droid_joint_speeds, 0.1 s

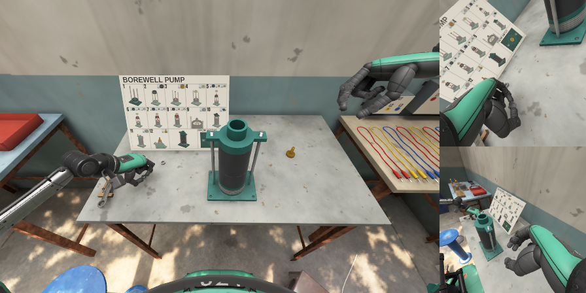R joints 32 58 3 102 105 -97 4, 406 -287 343, -31 45 -84, 82 57 1, 21, tips 15 29 124, 24 65 126, 7 65 126, -10 41 66, -21 39 60. L joints -1 56 -13 112 57 -52 -8, 426 269 32, 0 -1 -100, -85 52 0, 5, tips 18 -32 106, 18 -60 108, 6 -44 64, -10 -41 57, -21 -41 52. Torso joints 339. Base. Head 0 45. Camera 99 0 556, 68 0 -74, 0 -100 0

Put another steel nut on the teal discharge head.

[0.00, 0.00, 0.00, 0.00, 0.00, 0.00, 0.00, 0.78, 0.000, 0.000, 0.000, 0.000, 0.000, 0.000, 0.000, 0.000, 0.000, 0.000, 0.000, 0.000, 0.000, 0.000, 0.000, 0.24, 0.11, 0.12, 0.47, 0.04, -0.49, 0.49, 1.00, 0.000, 0.000, 0.000, 0.000, 0.000, 0.000, 0.000, 0.000, 0.000, 0.000, 0.000, 0.000, 0.000, 0.000, 0.000, 0.000, 0.000, 0.000, 0.00, 0.00, 0.00]
